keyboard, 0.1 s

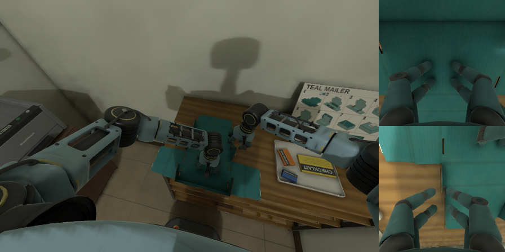R 228 598 354, -3 100 6, -97 -4 26, 18, tips 19 -18 130, 19 16 130, -19 16 130, -19 -17 130. L 85 667 264, 0 100 0, -96 0 26, 35, tips 18 24 131, 19 -26 131, -19 -21 130, -19 25 131. Base. Camera 1545, 0 79 61, 100 0 0

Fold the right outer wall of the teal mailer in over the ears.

R> f3 x5 index 0 -1 0 L> z2 index 0 1 0 middle 0 -1 0
